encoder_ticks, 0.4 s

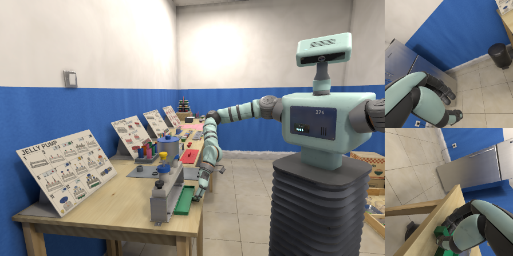R joints 61 64 -81 104 39 -42 39, 535 -230 14, 32 -28 -91, 65 76 0, 13, tips 13 27 104, 18 52 105, 3 51 106. L joints 73 103 -29 105 133 -103 55, 435 389 447, 1 1 -100, -100 9 -1, 20, tips 12 -23 104, 17 -56 106, 3 -55 105. Torso joints 255. Base. Camera 987 439 467, -54 -82 -18, -84 55 -2
2743,2776,1129,3226,2491,1573,2496,13,13,27,104,18,52,105,3,51,106,2882,3222,1714,3237,3558,881,2679,20,12,-23,104,17,-56,106,3,-55,105,255,0,0,2048

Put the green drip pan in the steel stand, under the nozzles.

2743,2776,1129,3226,2491,1573,2496,0,15,47,97,17,38,100,3,45,102,2882,3222,1714,3237,3558,881,2679,20,12,-23,104,17,-56,106,3,-56,105,255,0,0,2048
